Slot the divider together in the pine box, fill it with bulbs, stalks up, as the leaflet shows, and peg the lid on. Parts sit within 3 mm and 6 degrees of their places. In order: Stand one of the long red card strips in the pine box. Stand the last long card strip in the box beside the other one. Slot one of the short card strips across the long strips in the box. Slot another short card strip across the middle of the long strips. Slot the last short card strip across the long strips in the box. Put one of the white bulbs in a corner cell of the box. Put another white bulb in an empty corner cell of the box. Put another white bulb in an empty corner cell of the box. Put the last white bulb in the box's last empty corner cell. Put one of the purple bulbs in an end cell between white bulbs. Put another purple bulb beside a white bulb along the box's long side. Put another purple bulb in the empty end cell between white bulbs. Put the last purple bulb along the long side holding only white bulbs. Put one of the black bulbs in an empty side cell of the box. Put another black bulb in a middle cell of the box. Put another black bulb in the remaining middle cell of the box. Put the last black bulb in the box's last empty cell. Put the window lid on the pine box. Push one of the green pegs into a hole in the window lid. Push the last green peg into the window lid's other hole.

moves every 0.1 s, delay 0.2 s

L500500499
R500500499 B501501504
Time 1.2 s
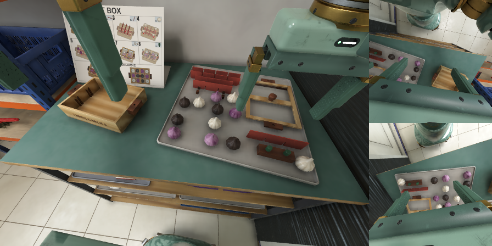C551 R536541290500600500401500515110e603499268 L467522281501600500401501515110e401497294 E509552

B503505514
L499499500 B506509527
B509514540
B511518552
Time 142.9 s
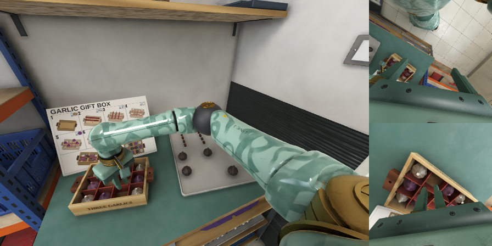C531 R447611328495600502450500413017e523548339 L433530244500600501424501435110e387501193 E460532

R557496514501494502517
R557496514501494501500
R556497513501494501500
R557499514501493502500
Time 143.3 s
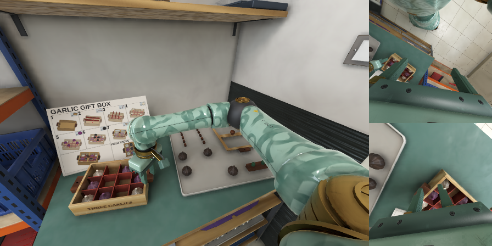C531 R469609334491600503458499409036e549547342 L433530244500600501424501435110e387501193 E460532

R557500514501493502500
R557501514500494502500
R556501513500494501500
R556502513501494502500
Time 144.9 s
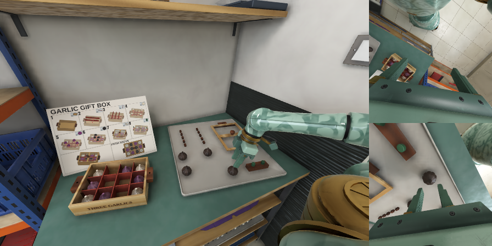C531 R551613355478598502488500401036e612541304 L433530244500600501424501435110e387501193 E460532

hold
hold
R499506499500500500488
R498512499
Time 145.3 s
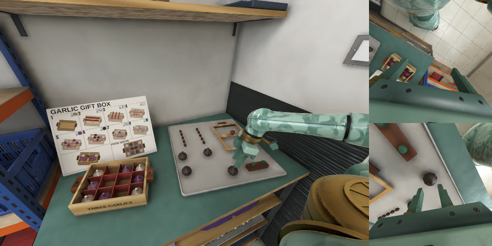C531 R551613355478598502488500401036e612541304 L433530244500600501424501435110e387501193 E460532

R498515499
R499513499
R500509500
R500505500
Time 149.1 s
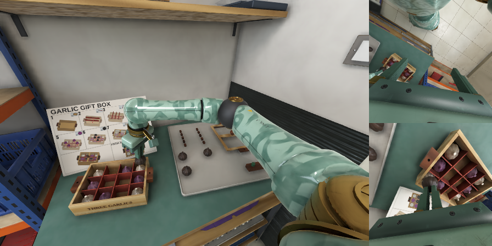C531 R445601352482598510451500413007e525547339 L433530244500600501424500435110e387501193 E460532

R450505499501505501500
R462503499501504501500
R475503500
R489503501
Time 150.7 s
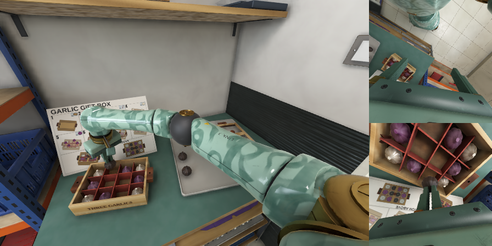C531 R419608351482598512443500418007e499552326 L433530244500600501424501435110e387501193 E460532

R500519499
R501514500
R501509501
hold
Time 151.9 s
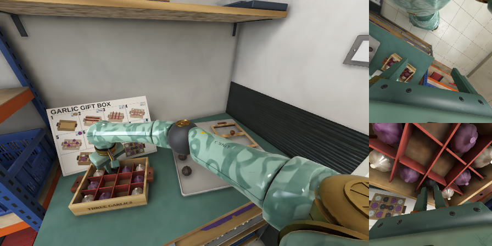C531 R418620351482598512443500418017e497557324 L433530244500600501424501435110e387501193 E460532

R515481501499500499500
R530482501499500498500
R544486502498501497500
R552491502497501497500
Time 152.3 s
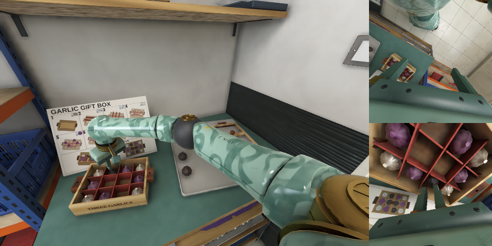C531 R424613351483598512443500418017e505553330 L433530244500600501424501435110e387501193 E460532

R555494502497500496500
R556495502497500496510
R556497502497501496500e547491513
R557499502496501495509
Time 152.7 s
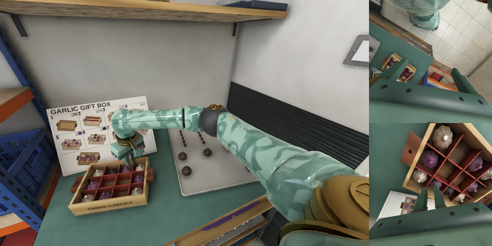C531 R446610352487599509442500418027e525551339 L433530244500600501424501435110e387501193 E460532

R557501502496501495500
R556502502497500496500
R557504501497500496500
R557506502497500495500
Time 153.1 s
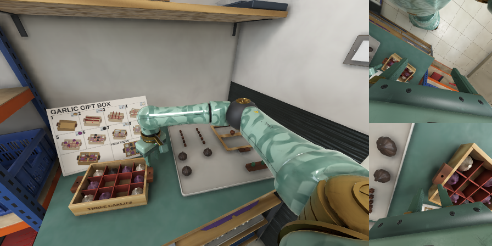C531 R469610353492600505441500419036e545548342 L433530244500600501424501435110e387501193 E460532

R555506502497501495500
R550506502497501496500
R539505501497501497500
R526504500498500498500
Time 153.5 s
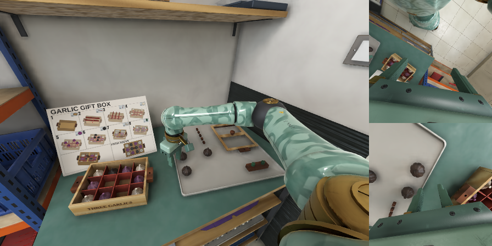C531 R491612354498600502441500419036e563548340 L433530244500600501424501435110e387501193 E460532

R513502500
R505501500
hold
hold
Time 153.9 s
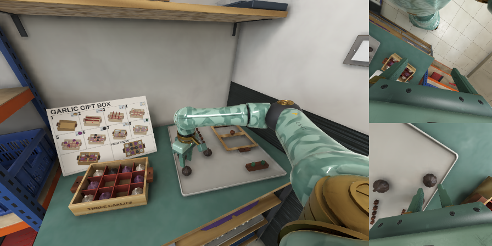C531 R498614355499600500441500419036e569548338 L433530244500600501424501435110e387501193 E460532

hold
R501506499500500500488
R502512499
R502514499
R502513499
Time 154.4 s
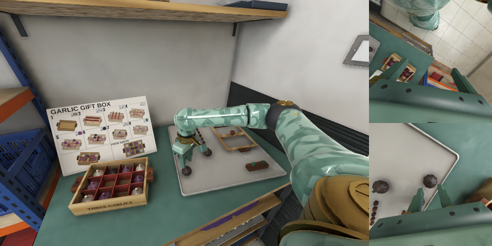C531 R498616355499600500441500419024e569549338 L433530244500600501424501435110e387501193 E460532

R501509499
R501505499
R500502500
hold
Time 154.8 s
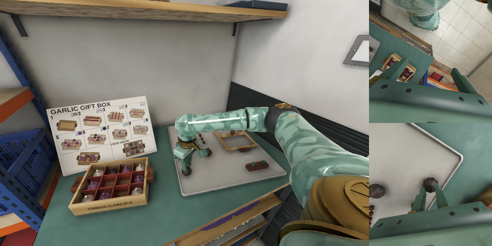C531 R499620354500600500441500419024e568551338 L433530244500600501424501435110e387501193 E460532

hold
R500499499500500500476
hold
hold
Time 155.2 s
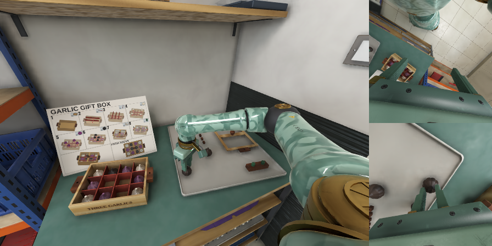C531 R499621354500600500441500419015e568551338 L433530244500600501424501435110e387501193 E460532

hold
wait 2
R501492500
R500483500
R498471499
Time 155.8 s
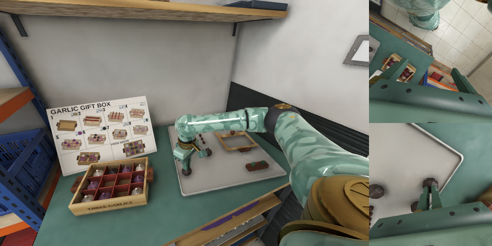C531 R499620354499600500441500419007e569550338 L433530244500600501424501435110e387501193 E460532

R494464498
R481466496
R467473493
R455483490
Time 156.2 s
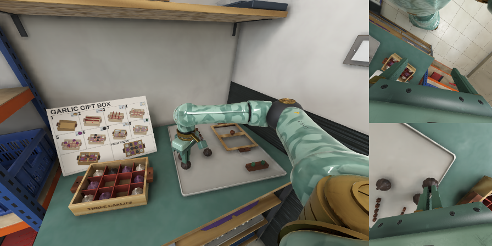C531 R495607354499600500441500419007e567546339 L433530244500600501424500435110e387501193 E460532

R450490488
R448493488500499500500
R448494488
R448496488
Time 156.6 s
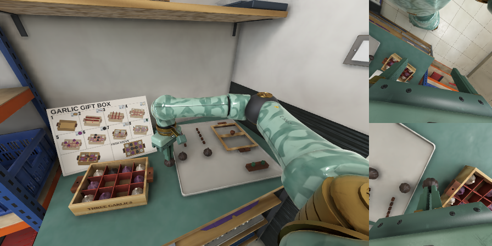C531 R476601349500600500441500419007e548543342 L433530244500600501424500435110e387501193 E460532

R448498488
R448500488501499501500
R448502488
R448503488
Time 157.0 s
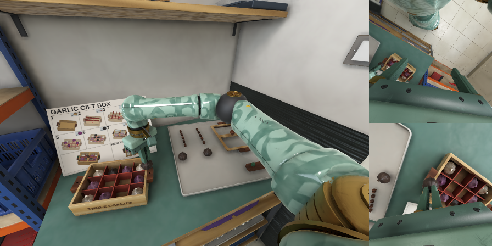C531 R454600344501600500442500419007e526543340 L433530244500600501424500435110e387501193 E460532

R448504488
R450505489
R453506490501499501500
R464505492
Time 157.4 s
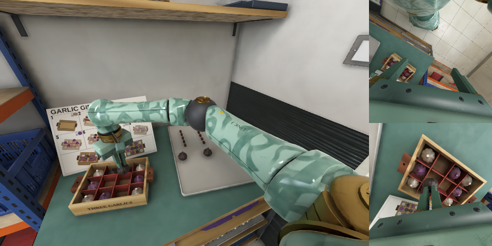C531 R433602339501600500442500418007e504544331 L433530244500600501424500435110e387501193 E460532

R477503495
R489502498
R497503500500500501500
R500503500
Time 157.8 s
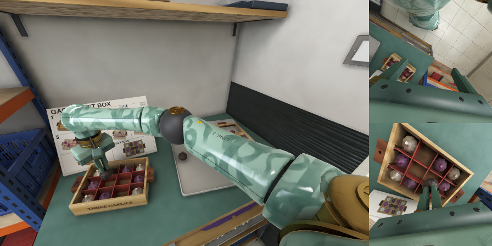C531 R421604336500600500443500418007e492546322 L433530244500600501424500435110e387501193 E460532

hold
hold
hold
R500507500
R500514500
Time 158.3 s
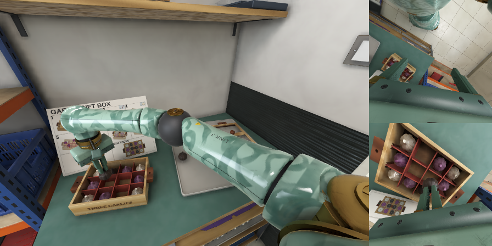C531 R421605336500600500443500418007e492547322 L433530244500600501424501435110e387501193 E460532

R500522499500500501500
R500526499
R500526500
R500522500
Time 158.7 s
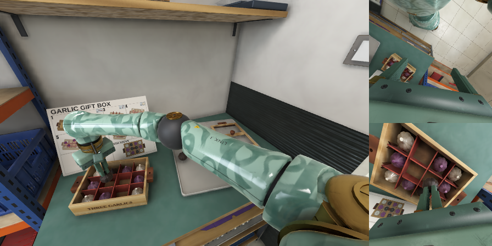C531 R421612336499600500443499418007e492552321 L433530244500600501424501435110e387501193 E460532

R500515500
R501510499
R500504499
hold
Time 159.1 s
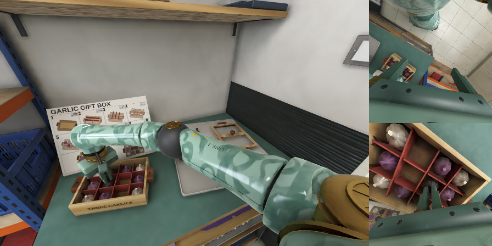C531 R421620336499600500443499418007e491556319 L433530244500600501424501435110e387501193 E460532

R500501500
hold
R501501500500500500510
hold
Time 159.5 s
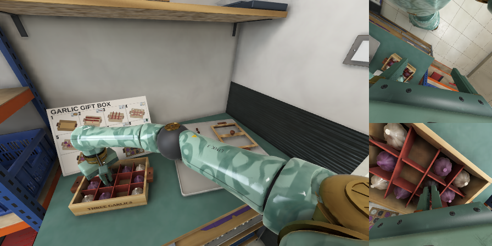C531 R421621336499600500443499418007e491556319 L433530244500600501424501435110e387501193 E460532

hold
hold
R500498499
R500491500
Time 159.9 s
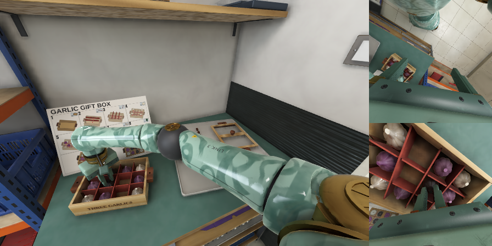C531 R421621336499600500443499418017e491556319 L433530244500600501424501435110e387501193 E460532

R502484501e504488506
R515480506
R529481512
R541486519
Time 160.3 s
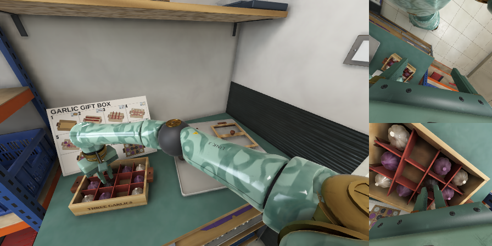C531 R423616337499600500443500418017e495552323 L433530244500600501424501435110e387501193 E460532

R548491522
R551493522
R552493522500499499510
R552494522
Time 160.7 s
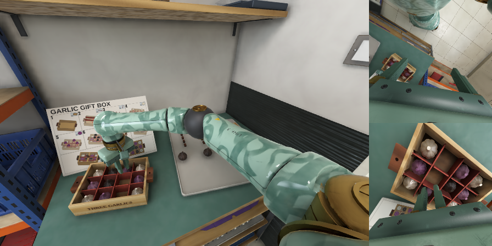C531 R441611346499600500443500418017e514549335 L433530244500600501424501435110e387501193 E460532

R552495523499499499517
R552496523
R552497523
R553499522
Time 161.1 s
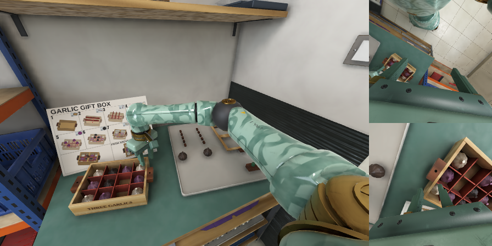C531 R462609355499600500444500417036e534548341 L433530244500600501424501435110e387501193 E460532

R552500522
R551501522
R551501523
R552503523500499499500
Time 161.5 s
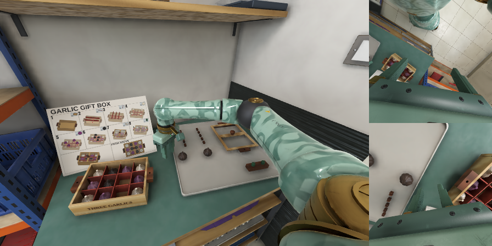C531 R484609365499600500444500417036e553548342 L433530244500600501424501435110e387501193 E460532

R551504522
R550505522
R550505522e529497491
R551505521
